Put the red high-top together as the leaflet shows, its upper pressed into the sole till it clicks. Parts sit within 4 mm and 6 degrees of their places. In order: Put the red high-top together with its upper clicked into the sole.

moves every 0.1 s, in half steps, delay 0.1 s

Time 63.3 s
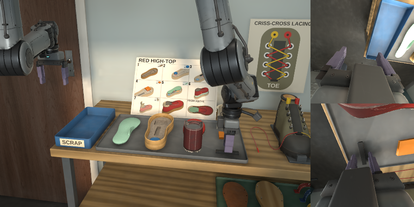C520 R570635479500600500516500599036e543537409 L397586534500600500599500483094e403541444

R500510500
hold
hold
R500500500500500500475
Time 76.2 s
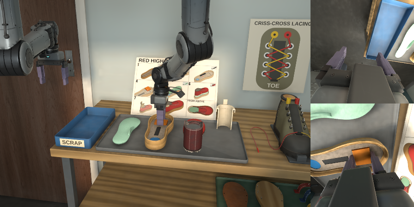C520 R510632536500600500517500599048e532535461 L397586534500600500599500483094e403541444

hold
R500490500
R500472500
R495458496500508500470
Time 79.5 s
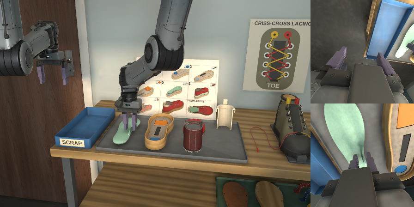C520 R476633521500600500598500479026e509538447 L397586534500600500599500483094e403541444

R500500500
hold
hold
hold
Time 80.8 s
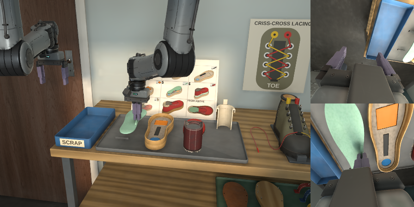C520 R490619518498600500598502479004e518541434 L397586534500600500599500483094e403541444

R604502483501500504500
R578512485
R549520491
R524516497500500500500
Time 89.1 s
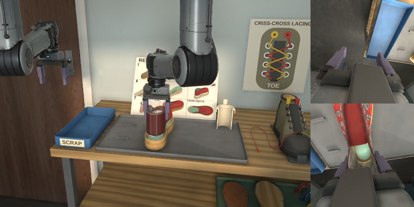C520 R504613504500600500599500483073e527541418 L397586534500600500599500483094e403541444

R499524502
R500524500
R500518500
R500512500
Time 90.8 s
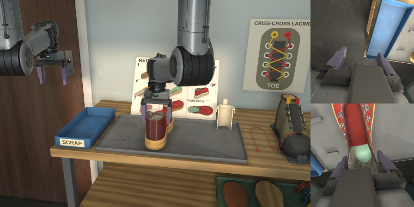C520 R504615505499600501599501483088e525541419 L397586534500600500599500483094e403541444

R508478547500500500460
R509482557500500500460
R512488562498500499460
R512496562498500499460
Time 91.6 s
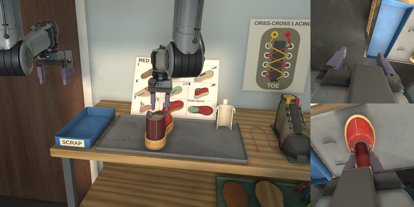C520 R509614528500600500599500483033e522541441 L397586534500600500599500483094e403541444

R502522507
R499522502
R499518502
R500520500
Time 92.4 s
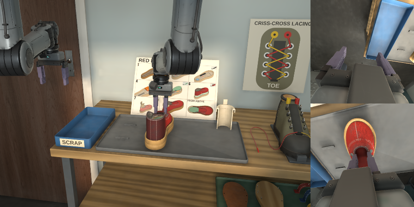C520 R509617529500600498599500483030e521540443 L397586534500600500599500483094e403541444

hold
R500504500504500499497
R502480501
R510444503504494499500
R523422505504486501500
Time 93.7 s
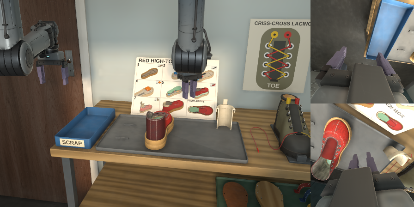C520 R546602537499600500580501559027e531539451 L397586534500600500599500483094e403541444

R617500523500428500500
R607498521500434500500
R591498518500444500500
R574500513500454500500
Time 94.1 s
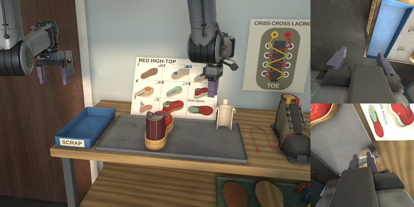C520 R571602541500600500538501592027e545533461 L397586534500600500599500483094e403541444

R552500508500468500500
R532500506501480498500
R514500502
hold
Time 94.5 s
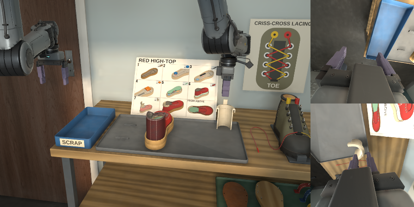C520 R581602543500600500517500599027e552529464 L397586534500600500599500483094e403541444

hold
R498512499500500500500
R497522501
R500532500502498501500
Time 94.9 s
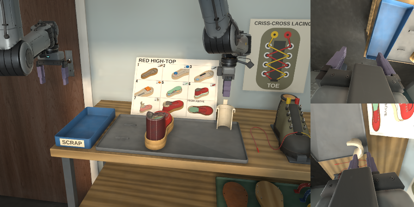C520 R581604543500600500517500599027e553529464 L397586534500600500599500483094e403541444

R500538500
R499536497500500500500
R500526500
R502512501
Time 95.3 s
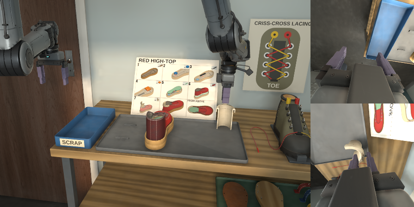C520 R581611543500600500516500599027e555527465 L396586534500600500599500483094e403541444

hold
hold
R498500499500500500473
hold
hold
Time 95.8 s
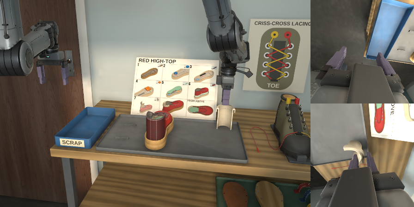C520 R581612543500600500516500599027e555527465 L397586534500600500599500483094e403541444

hold
hold
hold
hold
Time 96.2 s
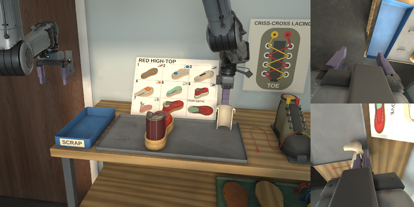C520 R581612543500600500516500599003e555527465 L397586534500600500599500483094e403541444

hold
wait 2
R500484500500504500500
R500468500500508500500
R499472497500518500500
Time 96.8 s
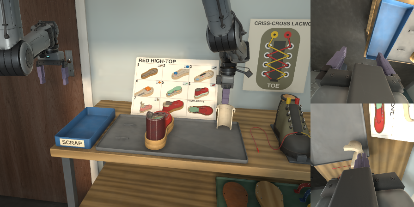C520 R581609543500600500519500598003e554528464 L397586534500600500599500483094e403541444

R495482496500532500500
R489492494500546500500
R487498489500556500500
R478500484499568502500
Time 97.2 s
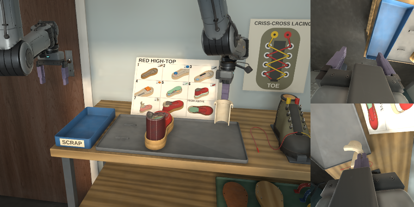C520 R579606542500600500545500589003e548532461 L397586534500600500599500483094e403541444

R471496480500578500500
R462486473498584499500
R454478466498590499500
R447468462500596500500
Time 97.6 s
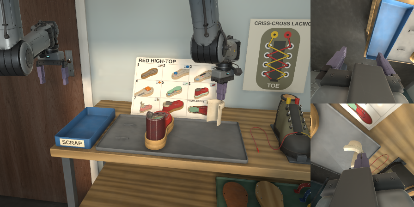C520 R572604537500600500589500546003e537537453 L397586534500600500599500483094e403541444

R439458455500600500500
R430450450497602501500
R423446446497600501500
R418444442500598500500
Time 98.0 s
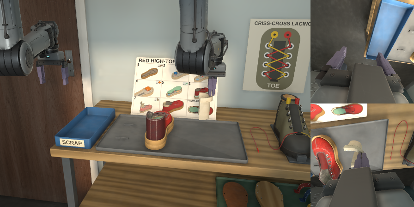C520 R558594527500600500596500471003e528541439 L396586534500600500599500483094e403541444

R411444436500596500500
R410448433497588501500
R407454435497582501500
R407462435499574502500
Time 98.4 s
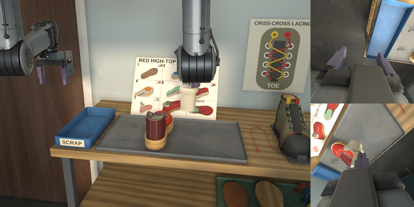C520 R538581512500600501553500415003e533541422 L397586534500600500599500483094e403541444

R409470435499566502500
R415482437497556501500
R422492442498548499500
R429498448498538499500
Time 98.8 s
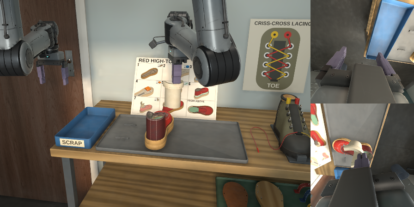C520 R518575498500600500507500400003e543538414 L397586534500600500599500483094e403541444

R437502455500528500500
R447502462500520500500
R457502470500514500500
R473510481500508500500
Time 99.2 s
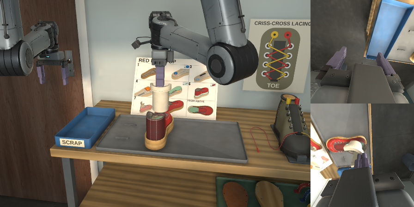C520 R505575489500600500486500401003e549536413 L397586534500600500599500483094e403541444

R483516488
R492512493
hold
R502500501500500500500
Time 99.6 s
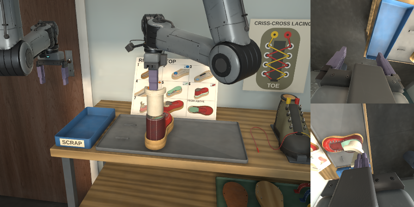C520 R501578486500600500484500401003e549536413 L396586534500600500599500483094e403541444

hold
hold
R499504504
R501512504
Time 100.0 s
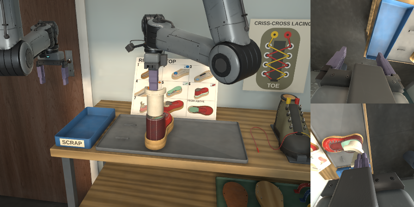C520 R501578487500600500484500401003e549536413 L397586534500600500599500483094e403541444

R501522504
R501530503
R502538501
R501544498
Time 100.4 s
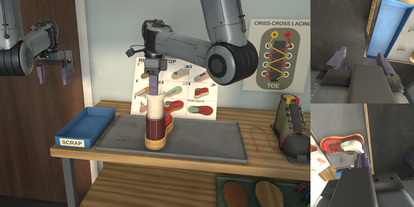C520 R502584487500600500484500401003e546537411 L397586534500600500599500483094e403541444

R501548498
R499550502
R500550500
R499546496
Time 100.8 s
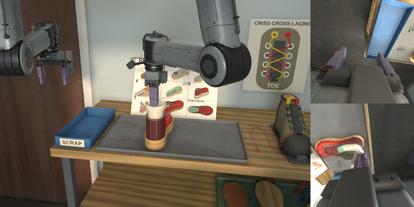C520 R502596487500600500484500401003e541537408 L397586534500600500599500483094e403541444

R501538496
R498532499
R499524502
R500514500
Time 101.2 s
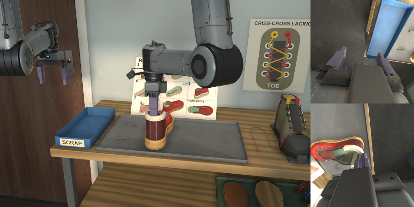C520 R502603487500600500484500401003e536537406 L396586534500600500599500483094e403541444

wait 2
R500500500
hold
R500500500500502500513
hold
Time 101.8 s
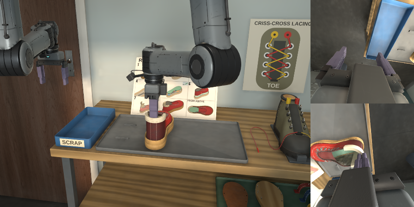C520 R502604487500600500484500401003e536537406 L397586534500600500599500483094e403541444

hold
hold
hold
hold
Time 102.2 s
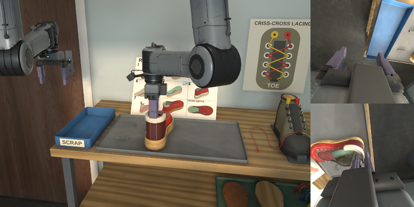C520 R502604487500600500483500401016e536537406 L397586534500600500599500483094e403541444

R500498500
R500482500
R503462499500500500540
R511450497500500500540
R524450491500500500540
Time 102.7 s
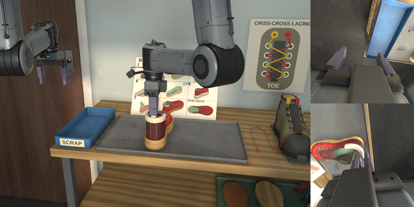C520 R502598486500600500483500401016e541537406 L397586534500600500599500483094e403541444

R553470477500500500540
R584490466499500502540
R599500458499500502540
R602502457498500499538
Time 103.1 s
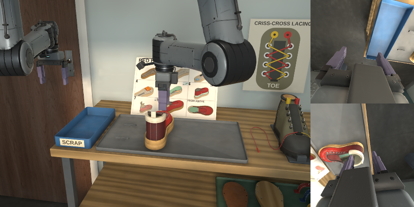C520 R516592481499600500483500401056e536532393 L397586534500600500599500483094e403541444

R585502464
R558502477501500498500
R529502488
hold
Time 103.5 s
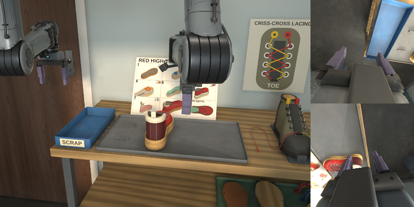C520 R532593474499600500483500401077e525530386 L397586534500600500599500483094e403541444

hold
hold
hold
hold
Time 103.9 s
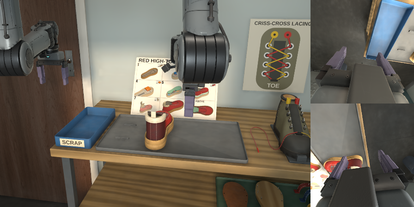C520 R532593474500600500483500401094e525530386 L397586534500600500599500483094e403541444

hold
hold
hold
hold
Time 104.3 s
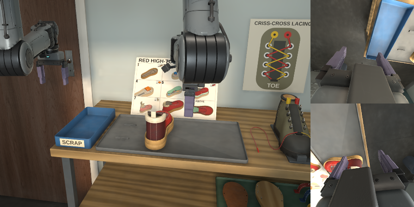C520 R532593474500600500483500401094e526530386 L397586534500600500599500483094e403541444

hold
hold
hold
hold
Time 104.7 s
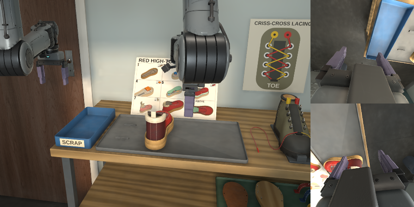C520 R532593474500600500483500401094e526530386 L397586534500600500599500483094e403541444

done
